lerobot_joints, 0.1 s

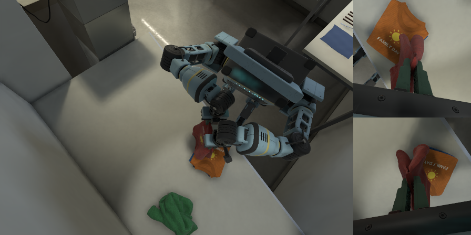R joints 147 26 -87 102 113 -98 42, 453 -79 271, 1 -1 -100, -60 80 -1, 8. L joints 139 5 -82 68 101 -104 -78, 549 -5 269, 1 -1 -100, 60 -80 1, 8. Torso joints 313. Base. Camera 863 -68 1117, -36 -16 -92, -57 82 8
{"right_j1.pos": 147.4, "right_j2.pos": 25.6, "right_j3.pos": -87.3, "right_j4.pos": 102.2, "right_j5.pos": 113.4, "right_j6.pos": -98.1, "right_j7.pos": 42.1, "right_grip.pos": 7, "left_j1.pos": 139.3, "left_j2.pos": 5.4, "left_j3.pos": -81.7, "left_j4.pos": 68.5, "left_j5.pos": 101.4, "left_j6.pos": -104.2, "left_j7.pos": -77.7, "left_grip.pos": 7, "t1.pos": 312.7, "forward.pos": 0.0, "left.pos": 0.0, "turn_left.pos": 0.0}

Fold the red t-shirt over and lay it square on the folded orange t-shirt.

{"right_j1.pos": 147.2, "right_j2.pos": 24.1, "right_j3.pos": -87.4, "right_j4.pos": 100.2, "right_j5.pos": 112.1, "right_j6.pos": -99.3, "right_j7.pos": 37.9, "right_grip.pos": 6, "left_j1.pos": 139.1, "left_j2.pos": 7.4, "left_j3.pos": -81.2, "left_j4.pos": 70.1, "left_j5.pos": 101.1, "left_j6.pos": -103.2, "left_j7.pos": -74.5, "left_grip.pos": 7, "t1.pos": 312.7, "forward.pos": 0.1, "left.pos": -0.1, "turn_left.pos": 0.0}
